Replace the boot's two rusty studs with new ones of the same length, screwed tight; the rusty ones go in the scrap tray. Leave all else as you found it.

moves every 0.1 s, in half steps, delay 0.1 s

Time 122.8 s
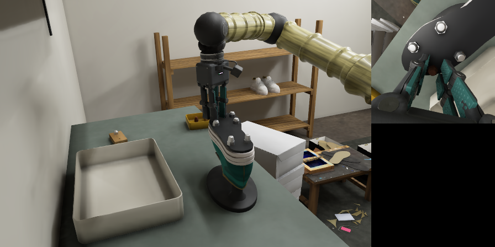C522 R514577463501600500420501440025e581532562

R500498497501602502500
R500498497501602502500e509480498
R500498500501602502500
R500500500500604500500e510478497
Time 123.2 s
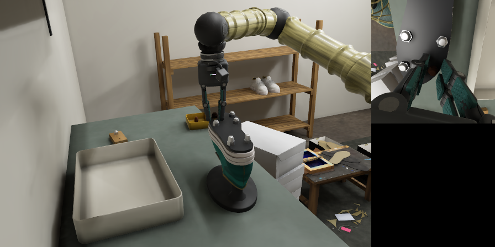C522 R514577463500600500401500513025e582528561

R500500500500604500500e509484498
R500498500501602502500
R502498499501604502500e511476494
R500498497501604502500
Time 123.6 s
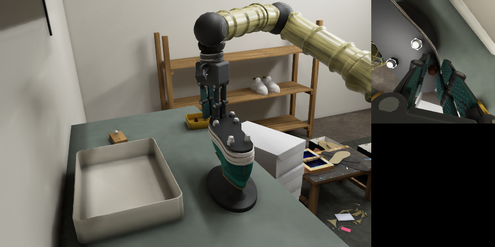C522 R514577464500600500438500579025e585523560

R500500497501602502500e509476495
R500500500501602502500
R500500500501604502500e511476494
R502498499500604500500
